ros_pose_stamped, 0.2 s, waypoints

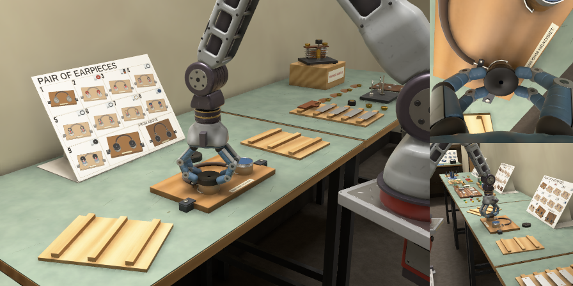R 511 -405 865, 0 0 -100, -70 71 0, 44, tips 18 -31 131, 18 29 131, -18 30 131, -18 -30 131. Camera 1047 501 1336, -49 -80 -34, -85 53 -2
pose: {position: {x: 0.5105, y: -0.4052, z: 0.8645}, orientation: {x: -0.379, y: 0.925, z: -0.001, w: 0.001}}
gripper: {position: 0.0441}
thumb: {thumb_x: 0.0184, thumb_y: -0.0307, thumb_z: 0.1314}
index: {index_x: 0.0184, index_y: 0.0294, index_z: 0.1309}
middle: {middle_x: -0.0184, middle_y: 0.0296, middle_z: 0.1309}
ring: {ring_x: -0.0184, ring_y: -0.0304, ring_z: 0.1307}

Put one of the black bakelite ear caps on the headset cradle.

pose: {position: {x: 0.5107, y: -0.4054, z: 0.8646}, orientation: {x: -0.382, y: 0.924, z: -0.001, w: 0.001}}
gripper: {position: 0.0288}
thumb: {thumb_x: 0.0183, thumb_y: -0.0237, thumb_z: 0.1291}
index: {index_x: 0.0184, index_y: 0.0178, index_z: 0.1263}
middle: {middle_x: -0.0184, middle_y: 0.0180, middle_z: 0.1262}
ring: {ring_x: -0.0184, ring_y: -0.0179, ring_z: 0.1268}
